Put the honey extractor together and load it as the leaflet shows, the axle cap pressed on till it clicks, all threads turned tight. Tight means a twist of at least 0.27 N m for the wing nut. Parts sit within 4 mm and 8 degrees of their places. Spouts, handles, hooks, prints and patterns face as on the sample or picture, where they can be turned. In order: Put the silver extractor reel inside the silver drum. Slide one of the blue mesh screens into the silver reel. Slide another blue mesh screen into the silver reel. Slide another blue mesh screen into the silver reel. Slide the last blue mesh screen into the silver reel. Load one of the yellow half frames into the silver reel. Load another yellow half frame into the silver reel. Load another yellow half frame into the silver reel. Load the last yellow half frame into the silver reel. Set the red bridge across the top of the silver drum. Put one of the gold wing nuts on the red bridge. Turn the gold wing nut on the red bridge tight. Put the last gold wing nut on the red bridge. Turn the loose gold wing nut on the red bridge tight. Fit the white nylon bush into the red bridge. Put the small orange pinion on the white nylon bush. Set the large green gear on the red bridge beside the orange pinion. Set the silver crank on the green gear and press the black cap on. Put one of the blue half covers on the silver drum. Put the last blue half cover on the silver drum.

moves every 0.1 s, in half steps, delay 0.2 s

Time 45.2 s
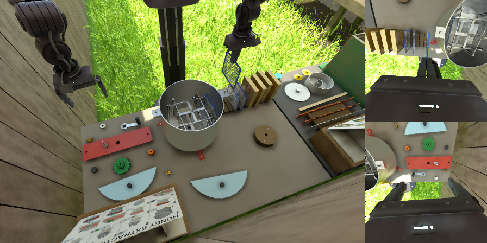C559 R415631353500600500407500462110e378539413 L555639413498600499405498468002e615553455

L425448452501500502500e435416425
L420462450e429440425
L415474450e430466427
L413484449499500503500e426484428
L411496449e421496430
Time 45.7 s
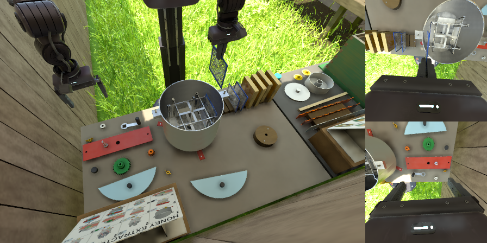C559 R414632353500600500407500462110e378539413 L535624400498600500405498468002e600533435

L413506449e418504436
L414514451e419510442
L412518453497500503500e415516448
L415526454e413520455
L420534456
